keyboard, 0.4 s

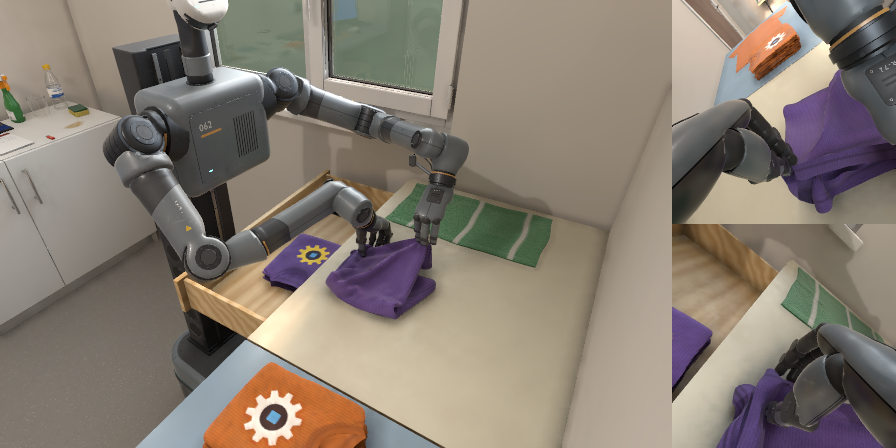R 81 752 969, -1 100 1, 60 0 80, 33, tips 17 19 124, 25 69 125, 6 70 125, -15 69 121. L 205 656 882, 0 100 1, 43 0 90, 0, tips 12 -44 124, 24 -48 124, 6 -54 126, -13 -48 121. Base. Camera 911, -1 57 82, 100 2 0

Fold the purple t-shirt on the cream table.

R> a3 s4 x16 thumb 1 5 0 index -1 -7 0 middle 0 -6 0 ring 0 -5 0
